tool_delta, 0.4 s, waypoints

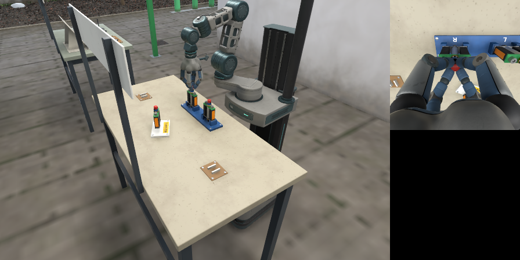R -32 581 1235, 0 100 0, -24 0 -97, 13, tips 0 -15 158, 17 0 157, 0 17 158, -15 0 157. Base. Camera 732, -1 58 81, 100 2 0

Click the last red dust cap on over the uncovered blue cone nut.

R500500505500500500487t500507496i490500495m500488494r509500496
